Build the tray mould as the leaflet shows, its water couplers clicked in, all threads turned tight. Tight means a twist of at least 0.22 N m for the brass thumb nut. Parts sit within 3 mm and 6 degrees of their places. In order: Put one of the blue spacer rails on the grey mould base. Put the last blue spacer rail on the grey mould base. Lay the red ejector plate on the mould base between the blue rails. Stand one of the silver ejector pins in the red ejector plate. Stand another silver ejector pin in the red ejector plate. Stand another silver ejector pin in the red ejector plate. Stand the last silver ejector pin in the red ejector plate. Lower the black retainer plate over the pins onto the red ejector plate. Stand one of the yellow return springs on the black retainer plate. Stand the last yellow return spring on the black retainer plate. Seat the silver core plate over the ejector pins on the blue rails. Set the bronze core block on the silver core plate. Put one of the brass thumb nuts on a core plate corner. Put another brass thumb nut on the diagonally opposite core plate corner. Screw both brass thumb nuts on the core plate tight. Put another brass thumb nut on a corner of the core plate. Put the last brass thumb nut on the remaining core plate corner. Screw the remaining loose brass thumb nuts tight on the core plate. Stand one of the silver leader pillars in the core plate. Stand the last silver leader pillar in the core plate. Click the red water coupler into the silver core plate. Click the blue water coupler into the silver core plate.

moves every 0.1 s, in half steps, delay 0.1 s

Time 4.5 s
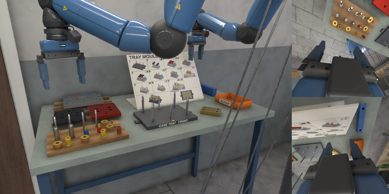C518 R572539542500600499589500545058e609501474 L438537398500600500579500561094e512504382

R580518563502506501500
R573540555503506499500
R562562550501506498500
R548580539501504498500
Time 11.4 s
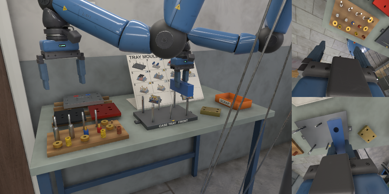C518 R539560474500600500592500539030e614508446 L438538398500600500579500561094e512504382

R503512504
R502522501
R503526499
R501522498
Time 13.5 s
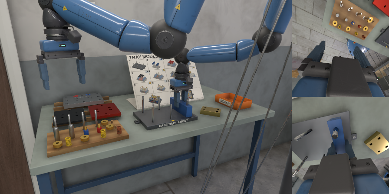C518 R539584474500600500592500539037e612507447 L438537398500600500579500561094e512504382

R503498499
hold
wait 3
R501500498
hold
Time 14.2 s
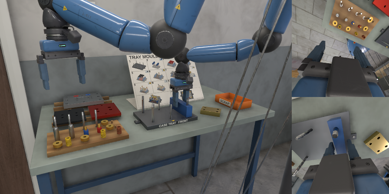C518 R539584474500600500592500539044e612507447 L438538398500600500579500561094e512504382

hold
R502500501
hold
hold
R500472500
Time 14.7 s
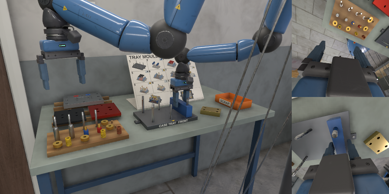C518 R539584474500600500592500539044e612508447 L438537398500600500579500561094e512504382

R502448501
R515446510498506499500
R533456518496516498503
R550466531494526499500
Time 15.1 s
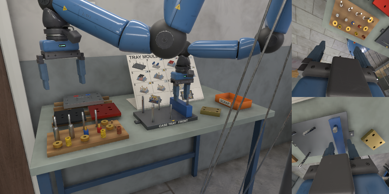C518 R541575475500600499593500537044e615508446 L438538398500600500579500561094e512504382

R563478544491532500500
R570488547491534500500
R570492547493534501500
R569494547493536501500
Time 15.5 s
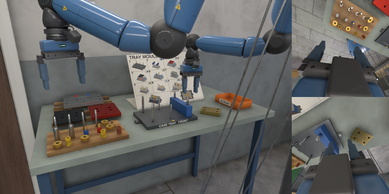C518 R554570484499600493599502515047e622509445 L438537398500600500579500561094e512504382

R569498547491536500500
R569498547493536501500
R569498547492536503500
R569498547492534503500
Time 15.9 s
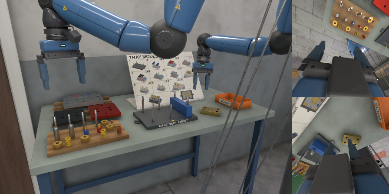C518 R569569494495599488599504487047e626509443 L438537398500600500579500561094e512504382

R568498548494534504500
R566498548494536504500
R566498548494536504500
R566496548494534504500
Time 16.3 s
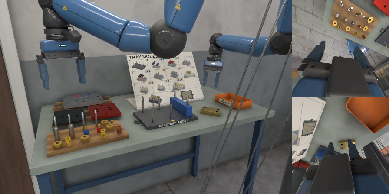C518 R584568504487598484592506461047e627509442 L438537398500600500579500561094e512504382

R568496548496534505500
R567498550495536506500
R567498550495536506500
R565496549497534505500
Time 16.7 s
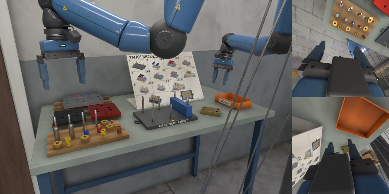C518 R599568515478596484578507437047e627509446 L438537398500600500579500561094e512504382

R565498549497534505500
R567496550497536507500
R567496550497536507500
R567496550497536507500
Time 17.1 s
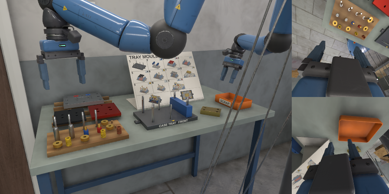C518 R613567526469594488557509419047e628508453 L438537398500600500579500561094e512504382

R567498550498536508500
R564498551498534508500
R567496550499534506500
R567496550501536507500
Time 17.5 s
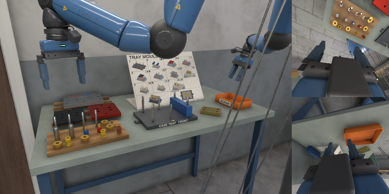C518 R628567537461592496533510406047e633506462 L438537398500600500579500561094e512504382

R566496552501536507500
R568496553501536507500
R566496552501534507500
R567496550503534508500
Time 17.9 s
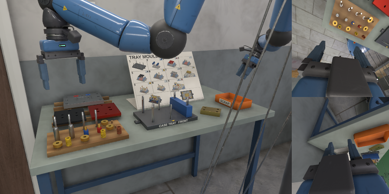C518 R643566549455589508505511401047e640503471 L438537398500600500579500561094e512504382

R567496550503534508500
R555498542502530505500
R542496532503522504500
R523498518502512501500
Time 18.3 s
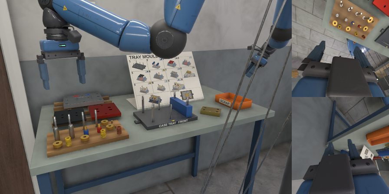C518 R657565559454586520480512403047e647499478 L438537398500600500579500561094e512504382

hold
hold
hold
hold
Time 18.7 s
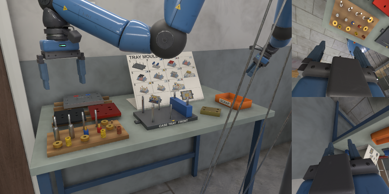C518 R660565562454586523475512404047e649498480 L438537398500600500579500561094e512504382

hold
B500500503
B501498513
B502495527
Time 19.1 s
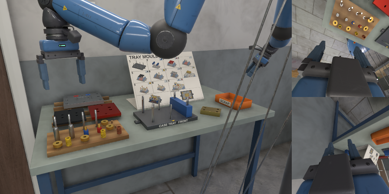C518 R659565562454586523476512404047e649498480 L438537397500600500579500561094e512504382

B503491541
B504489552
B505487561
B506486568
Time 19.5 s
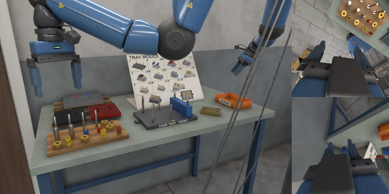C518 R637565572452586516489512401047e640498488 L441537379500600500570500571094e515504375

B506485572
B506485572
B505486570
R501498498 B505487565
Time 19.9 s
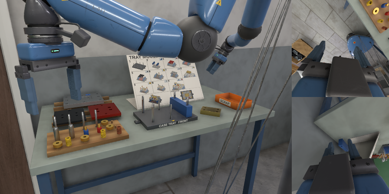C518 R596565584449586504513512402047e617498504 L452537349500600500551500586094e527504362

B505488557
B504490547
B503493535
B501496521
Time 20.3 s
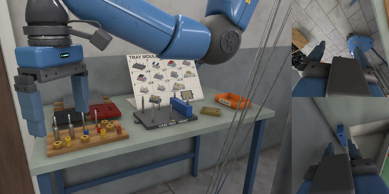C518 R572565586449586497527512404047e605498509 L462537333500600500538500592094e533504357

B500498509
hold
hold
hold
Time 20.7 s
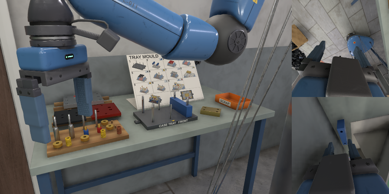C518 R567565585449586496529512405047e601498510 L464537330500600500536500593094e535504355

hold
R499504502
R497516501
R493526501
